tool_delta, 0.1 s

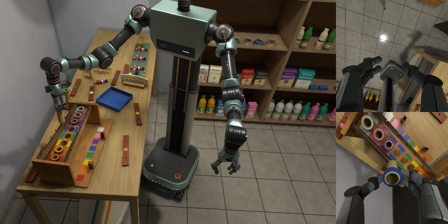R -522 928 1033, -6 100 -5, 66 0 -75, 34, tips 0 -26 145, 12 25 147, -12 24 147. L 302 969 688, 1 100 0, -98 1 -19, 45, tips 0 31 145, 12 -30 146, -12 -31 147. Base. Camera 1260, 4 67 74, 100 -5 0

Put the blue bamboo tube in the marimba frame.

R519520519500507504485t500511497i500491498m500491498 L500500500500500500501t500500500i500500500m500500500 B500500500
